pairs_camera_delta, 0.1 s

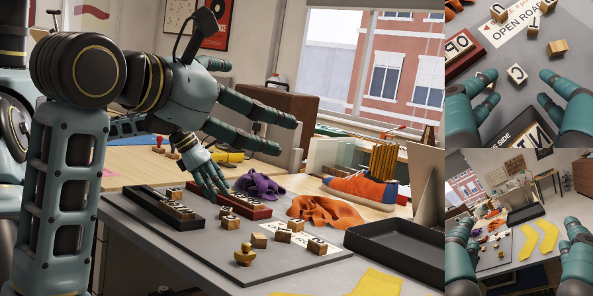R 28 -52 611, 72 9 69, 53 58 -62, 112, tips 19 -66 131, 19 66 131, -19 66 131, -19 -66 131. L -9 110 1291, 54 83 13, -3 18 -98, 51, tips 19 34 131, 19 -34 131, -19 -34 131, -19 34 131. Base. Camera 458, 13 -97 -19

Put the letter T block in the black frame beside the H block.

R: position x=+0 y=+0 z=+0 rotation rx=+0.1 ry=-0.1 rz=-0.1 | L: position x=+48 y=+7 z=-4 rotation rx=+3.2 ry=-22.1 rz=-3.2 grip=+1 thumb thumb_x=+0 thumb_y=+1 thumb_z=+0 index index_x=+0 index_y=+0 index_z=+0 middle middle_x=+0 middle_y=+0 middle_z=+0 ring ring_x=+0 ring_y=-1 ring_z=+0 | base forward=+0 left=+0 turn_left=+0.0
